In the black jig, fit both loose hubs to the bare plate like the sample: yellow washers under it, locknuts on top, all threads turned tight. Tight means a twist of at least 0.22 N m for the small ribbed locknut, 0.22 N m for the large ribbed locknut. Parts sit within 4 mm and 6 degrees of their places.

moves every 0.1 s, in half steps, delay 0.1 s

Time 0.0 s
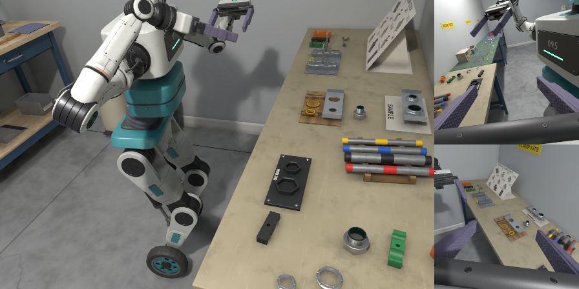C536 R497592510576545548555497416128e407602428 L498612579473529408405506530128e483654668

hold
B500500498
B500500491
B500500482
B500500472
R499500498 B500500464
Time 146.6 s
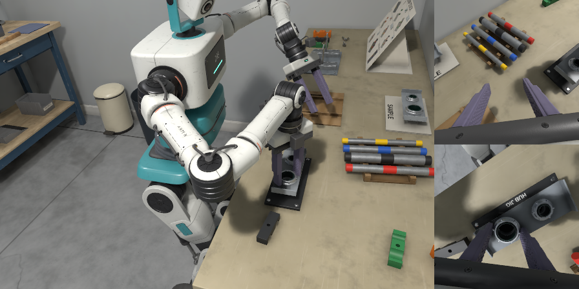C536 R535677438500600500592500539059e487620381 L574659503538580454423500436069e546599609

R501500502500606500500e499500498
R501500502500606500500
R501500502500608500500
R501502502500608500500
R503502500500608500500
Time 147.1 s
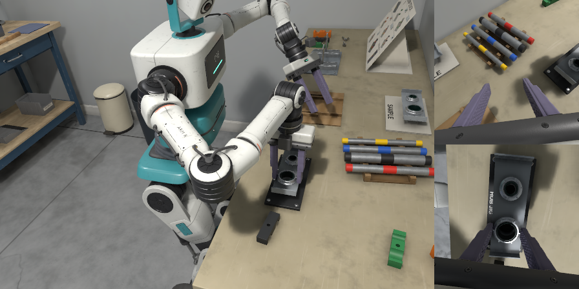C536 R534677438500600500583500444059e487621381 L574659503538580454423500436069e546599609

R503502500500608500500
R503502500500608500500e498500497
R503502500500608500500
R503502500500608500500
R503502500499608498500
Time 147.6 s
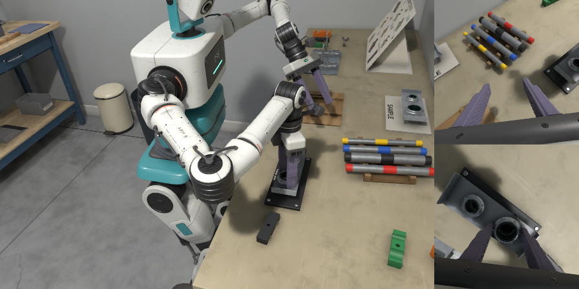C536 R534677439499600500496500400059e488622381 L574659503538580454423500436069e546599609

R503502500499608498500
R502502499499606498500
R502502499500606500500
R502502499500604500500e500498500
R502502499500588500500
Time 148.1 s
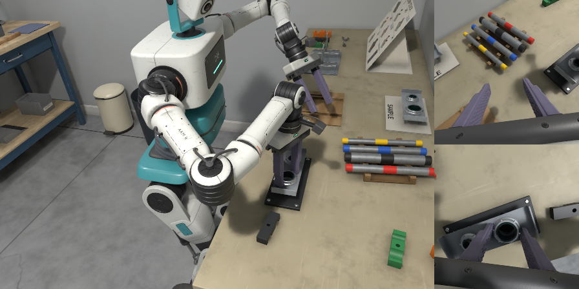C536 R534677439500600500414500449059e488623382 L574659503538580454423500436069e546599609

R502502499500570500500
R502502499500562500500
R502502499499556498500
R500500500500536500500
R501500502500512500490
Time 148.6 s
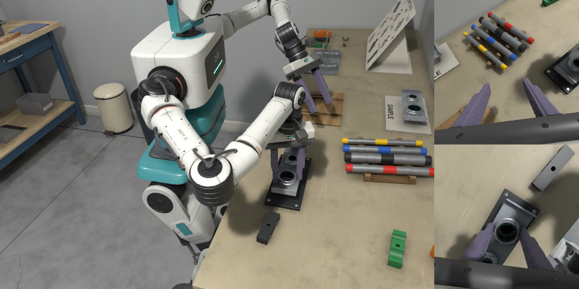C536 R535678438500600500400500499056e487624382 L574659503538580454423500436069e546599609

R501500502500502500490
R501500502500500500490
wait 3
R501500502500522500500
R501500502500542500500
R501500502500534500500
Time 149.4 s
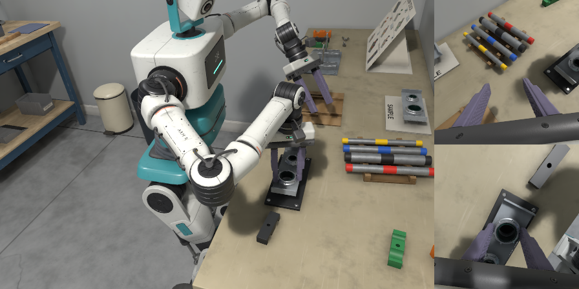C536 R534678438500600500400500509056e487624382 L574659503538580454423500436069e546599609

hold
hold
R502500503502508499511
hold
hold
hold
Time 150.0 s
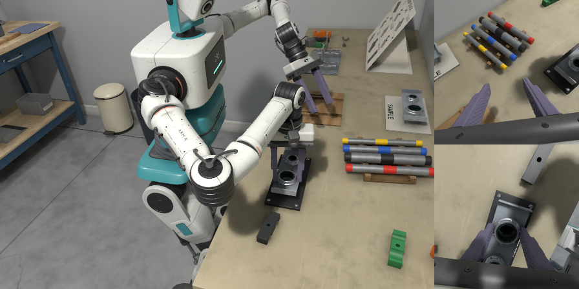C536 R534678438500600500401500517057e487624382 L574659503538580454423500436069e546599609

hold
R500500500
R499496498
R499478498
R500456500500498500532
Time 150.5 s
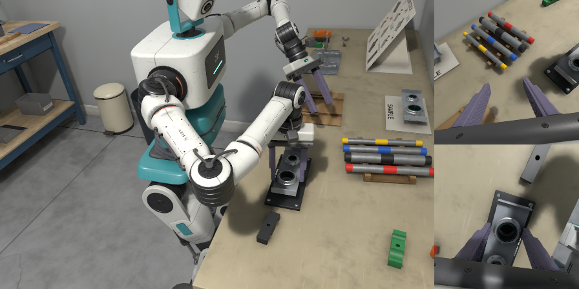C536 R535676438500600500402500520068e488623382 L574659503538580454423500436069e546599609

R500434500498486501500e512448499
R499424498498472501500e506424495
R498446497498452501500e503446498
R498478497497436500500e503478500
R499492496497430500500e499486498
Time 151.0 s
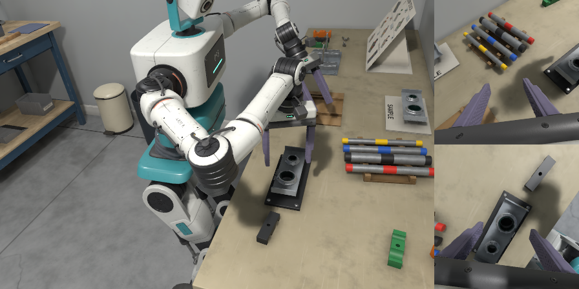C536 R534662438500600498401500486100e489611381 L573659503538580454423500436069e546599609

R499490496497428500500e496480498
R498492494496428498500e492484496
R498494494496428498500e491492495
R499492496499428498500
R500490497499428498500
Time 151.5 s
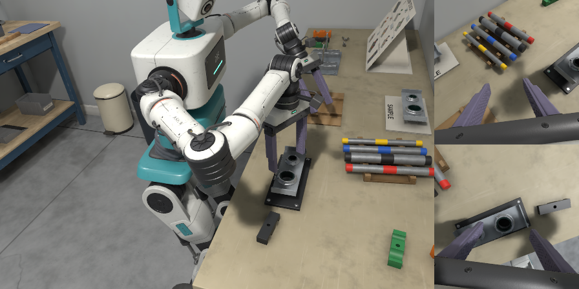C536 R534659437503600497432500427100e487608380 L574659503538580454423500436069e546599609

R499492496498430497500
R499494496498430497500
R499494498499428496500
R499492498499428496500
R499492498499430496500
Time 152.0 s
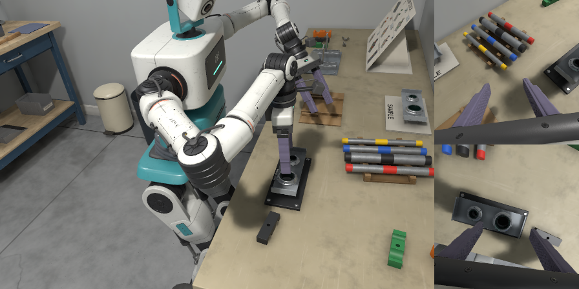C536 R534657436508600499493500400100e484609379 L574659503538580454423500436069e546599609

R499490498501432492500
R500490497503436488500
R500488497505440484500e452500481
R501486502510446480500
R501486502513452477500
